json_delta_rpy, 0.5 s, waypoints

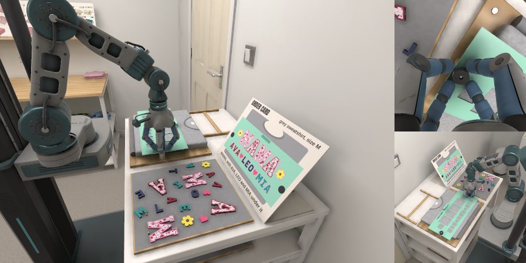R 373 -102 68, 0 0 -100, 22 97 1, 32, tips 0 -26 158, 26 0 157, 0 25 157, -26 0 158. Base. Camera 307 -775 507, 26 83 -49, 96 -28 2

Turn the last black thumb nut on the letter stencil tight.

{"arm": {"position": {"x": -0.6, "y": 0.0, "z": 0.1}, "rotation": {"roll": -0.3, "pitch": 0.1, "yaw": 67.9}, "grip": 0.21, "thumb": {"thumb_x": 0.0, "thumb_y": -0.9, "thumb_z": -0.7}, "index": {"index_x": 0.6, "index_y": 0.0, "index_z": 0.0}, "middle": {"middle_x": 0.0, "middle_y": 0.3, "middle_z": -0.3}, "ring": {"ring_x": -0.4, "ring_y": 0.0, "ring_z": -0.2}}, "base": {"forward": 0.1, "left": 0.0, "turn_left": 0.0}}
